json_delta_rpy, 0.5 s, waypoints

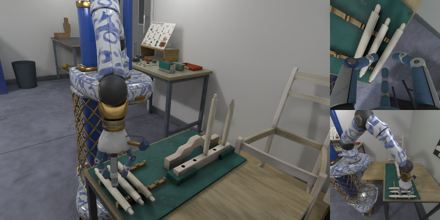R 549 -273 70, 10 -6 -99, -2 -100 6, 38, tips 0 -27 147, 24 14 147, -24 14 147. Base. Camera 991 -510 493, -67 63 -39, 66 75 7

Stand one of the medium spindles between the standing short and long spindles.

{"arm": {"position": {"x": 1.1, "y": -12.6, "z": -2.9}, "rotation": {"roll": 2.9, "pitch": 0.9, "yaw": 0.8}, "index": {"index_x": 0.4, "index_y": 0.0, "index_z": -0.1}, "middle": {"middle_x": -0.1, "middle_y": -0.4, "middle_z": -0.2}}, "base": {"forward": 0.1, "left": -0.2, "turn_left": 0.0}}
